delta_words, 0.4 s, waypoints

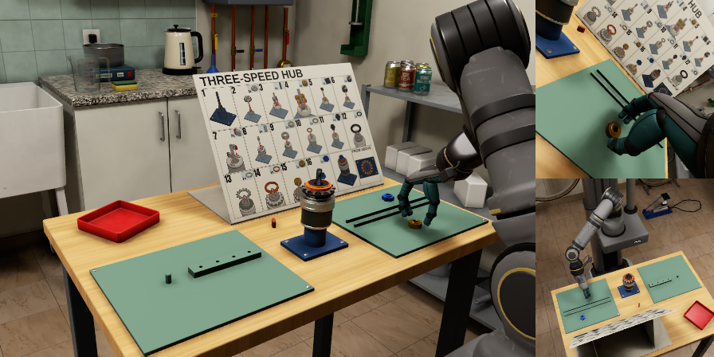R 296 397 868, 0 100 -1, -56 1 83, 35, tips 13 16 104, 20 63 105, 5 63 106. Base. Camera 422, 1 36 93, 100 -3 0

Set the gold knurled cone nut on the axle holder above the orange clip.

R left 2 down 12 tipaway 0 open 1t500500500i500499500m501500500 B500500500
